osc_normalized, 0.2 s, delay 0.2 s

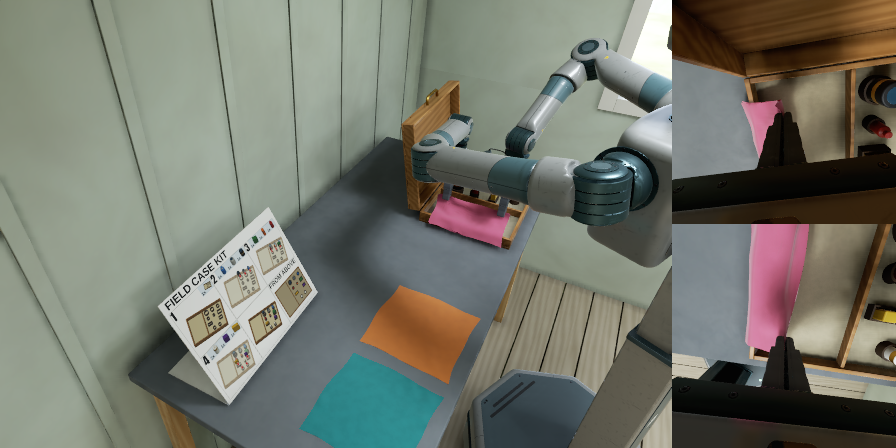R 471 -89 93, -2 4 -100, 40 -91 -4, 2. L 647 -12 93, -2 5 -100, 40 -91 -5, 2. Base. Camera -271 1130 1045, 64 -47 -61, -59 -81 0

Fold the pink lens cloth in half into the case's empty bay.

[0.038, -0.087, -0.058, 0.033, 0.007, 0.000, 0.95, 0.037, -0.081, -0.059, 0.025, 0.012, 0.001, 0.95, 0.000, 0.000, 0.000]
